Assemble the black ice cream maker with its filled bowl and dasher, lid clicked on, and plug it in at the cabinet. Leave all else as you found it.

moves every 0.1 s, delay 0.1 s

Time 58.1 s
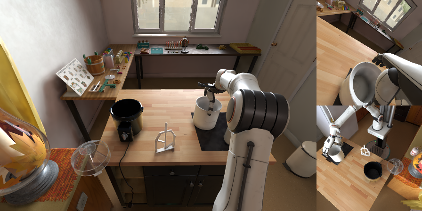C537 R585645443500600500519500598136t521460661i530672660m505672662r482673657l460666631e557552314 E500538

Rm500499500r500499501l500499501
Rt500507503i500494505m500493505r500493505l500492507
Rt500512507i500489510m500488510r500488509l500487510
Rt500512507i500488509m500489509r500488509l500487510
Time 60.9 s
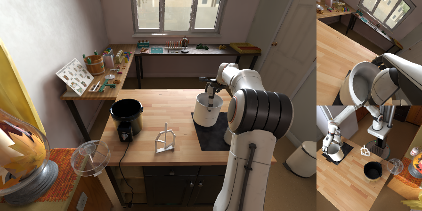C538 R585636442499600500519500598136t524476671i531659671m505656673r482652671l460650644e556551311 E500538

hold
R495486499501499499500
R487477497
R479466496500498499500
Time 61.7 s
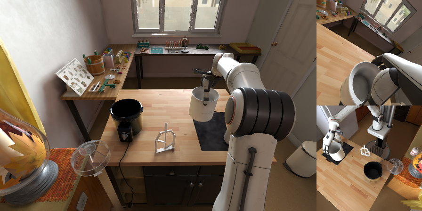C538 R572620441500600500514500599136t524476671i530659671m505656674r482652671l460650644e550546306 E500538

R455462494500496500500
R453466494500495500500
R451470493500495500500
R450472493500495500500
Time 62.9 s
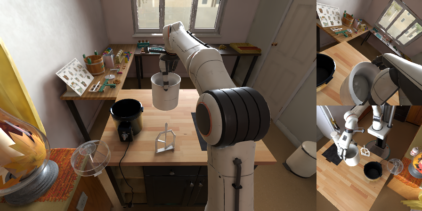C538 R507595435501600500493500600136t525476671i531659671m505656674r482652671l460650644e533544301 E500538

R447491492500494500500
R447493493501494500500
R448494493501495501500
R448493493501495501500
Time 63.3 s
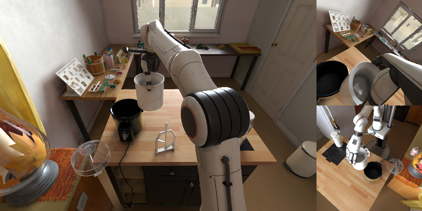C538 R486594433501600500486500599136t525476671i531659671m505656674r482652671l460650644e528546303 E500538

R448493493500495500500
R452493493500495500500
R457493494501496501500
R467492495501497501500
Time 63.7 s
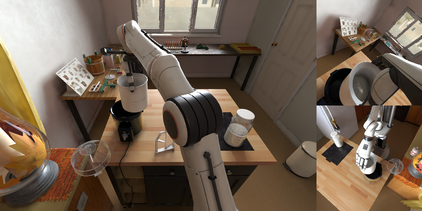C538 R463595431501600499479501598136t525476671i531659671m505656674r482652671l460650644e519551308 E500538

R478491496501497501500
R489492497
R497492498
hold
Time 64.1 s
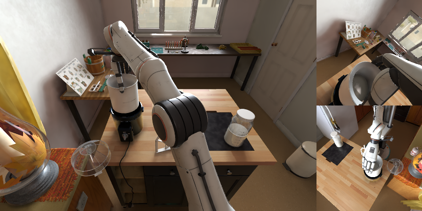C538 R452595429500600499475501597136t525476671i531659671m505656674r482652671l460650644e514554310 E500538

hold
hold
hold
R502492498
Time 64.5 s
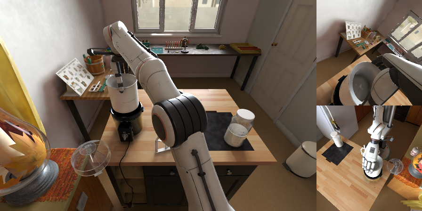C538 R451595430500600500475500597136t525476671i531659671m505656674r482652671l460650644e514554310 E500538

R503491497
hold
R503492497
hold
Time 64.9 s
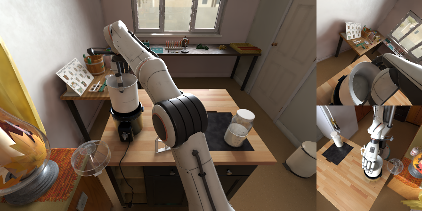C538 R452594429500600500475500597136t525476671i531659671m505656674r482652671l460650644e515554310 E500538

hold
R501502497
R501512497
R501518497
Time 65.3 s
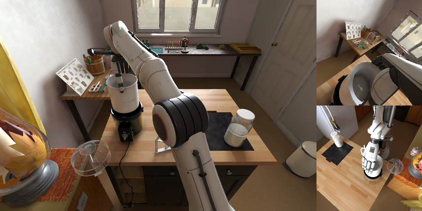C538 R452597429500600500475500597136t525476671i531659671m505656674r482652671l460650644e515553309 E500538

R501517497
R502523497
R502530497
R501536499
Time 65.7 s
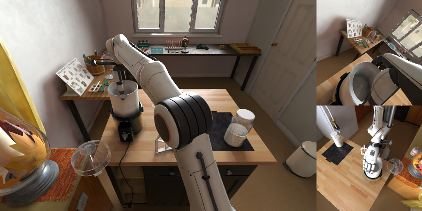C538 R452607429500600500475500597136t525476671i531659671m505656674r482652671l460650644e516552307 E500538

R501536499
R502530498
R502523498
R502514498
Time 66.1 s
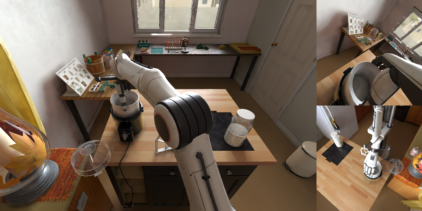C538 R452626429500600499475501597136t525476671i531659671m505656674r482652671l460650644e516552307 E500538

R501508498
R501505498
R501505498
R502506499
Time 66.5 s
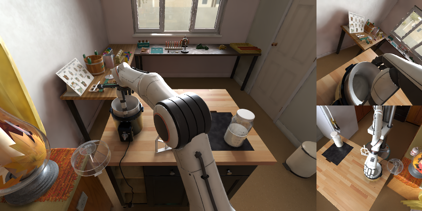C538 R452634429500600500475500597136t525476671i531659671m505656674r482652671l460650644e515552308 E500538

R502511499t498527506i499483505m501492501r500497501
R502506499t499508502i500494502m500497500r500499500
Rt500500499i500501500m500500501r500501500
Rt500499499i500501499m500501500r500501499l500502499
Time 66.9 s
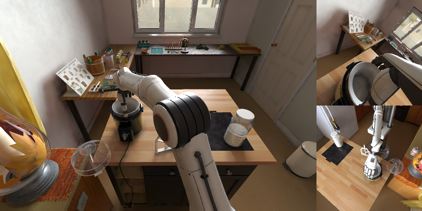C537 R451637429499600502475498597136t525475671i531659671m505657673r482652671l460650644e515552309 E500538

Rt499498499i500501499m500502500r500502499l500503498
Rt499497498i500501498m500501498r500502498l500503498
R502503496t499495497i499505496m500504496r500504496l500506495
Rt498493495i499508493m501507493r500514491l500513489
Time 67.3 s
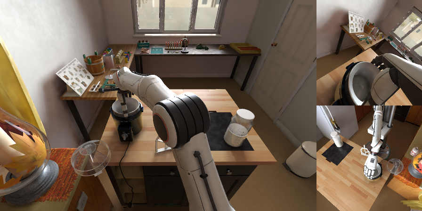C537 R451638430500600501475499597136t525472669i531662669m505661671r482656669l461652643e515553309 E500538

Rt501494496i498507494m501507494r501512491
Rt496497497i499502498m501505495r501509494l499510492
R501497499t498500499i500498502m500501500r500502499l499505496
R501490499m500499502r500500501l499504497
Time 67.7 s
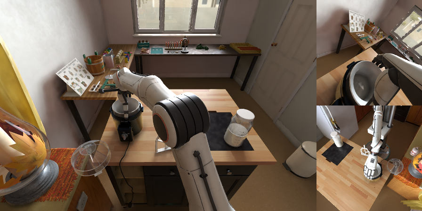C537 R452638429500600500475500597136t523466664i530669663m506669664r483669660l461662635e515553309 E500538

R501483499
R501477499t499500500
R501476499
R501479499
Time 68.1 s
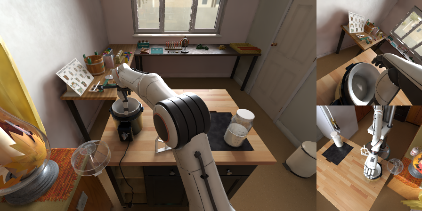C537 R451631429500600500475500597136t522466664i530667665m506668666r482668661l461663634e515552308 E500538

R502484498
R502491499
R501496499
hold
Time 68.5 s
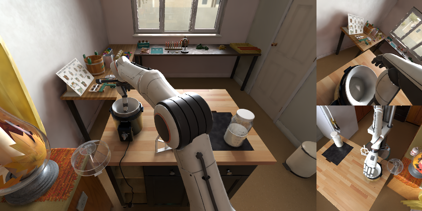C537 R452626429500600500475500597136t521466664i530667665m506667666r482668661l461663634e516552308 E500538

hold
hold
hold
hold
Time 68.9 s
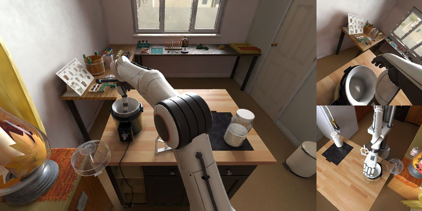C537 R451626429500600500475500597136t521466664i530667665m506667666r482668661l461663634e515552308 E500538

R501499500
hold
hold
hold
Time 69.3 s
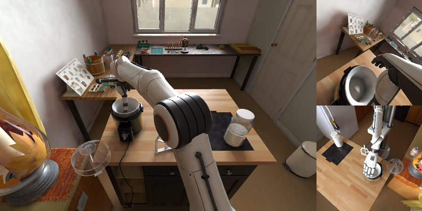C537 R451626429500600500475500597136t521466664i530667665m506667666r482668661l461663634e515552308 E500538

hold
Rt500502501i498498502m500490502r500497501
Rt501507505i496492506m500453501r499474504l500489508
Rt500513509i493486509m501410473r500414489l503446518
Rt495518510i494484509m503412444r503398452l508404492
Rt500513507m504448444r504427432l509409447
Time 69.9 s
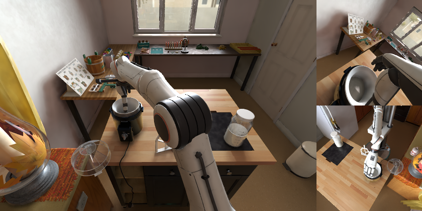C537 R451626429500600500475500597128t521475671i524657672m505593654r482605660l462626653e515552308 E500538

Rt501506503m502485472r503474448l505452434
Rm500497490r501496482l501490461
Rm500499495r500500497l501500491
R502498498t500504502i499497501r500500496l501501496
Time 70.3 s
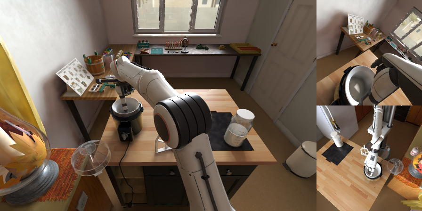C537 R451626429500600500475500597100t521484675i522649676m508563611r486557598l469555589e515552308 E500538

R509494493500502500500t500510502i499492502
R517490488501504500500t500514501i499489501
R520487485501504500500t500511500i500489501
R521488485500504500500t500509500i500489500
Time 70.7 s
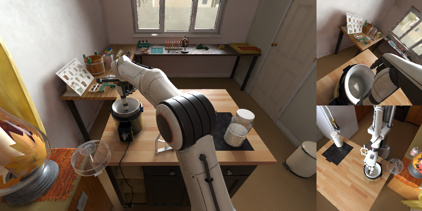C537 R455624427500600501478499597085t521495677i521640678m508562606r486557594l470556585e517549305 E500538

R520488486500505500500t500510500i500488500
R520488485500505500500t500512500i500489500
R521488484500505499500t500510500i500489500
R521489485500504499500t500510500i500489500
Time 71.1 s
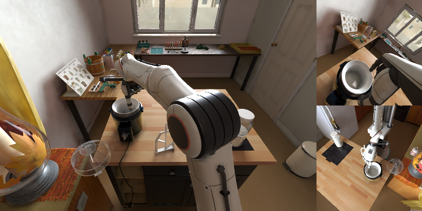C537 R463619421499600502485498599064t521508677i521625678m508562606r486557594l470556585e522544297 E500538

R521490485500504500500t500509500i500489500
R522491485500505500500t500509500i500488500
R523493485499505499500t500509500i500488500
R522494485499505499500t500509500i500487500
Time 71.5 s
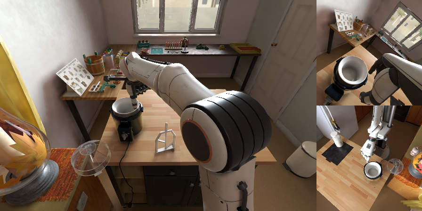C537 R472615415499600503491497600045t521520677i521611678m508562606r486557594l470556585e527539289 E500538

R522495485500505499500t500510500i500487500
R521496485500505499500t500510500i500494500
R521498485500505500500t500511500i500495500
R521499485500505500500t501509498i501489497m500500498r500500498l501500499
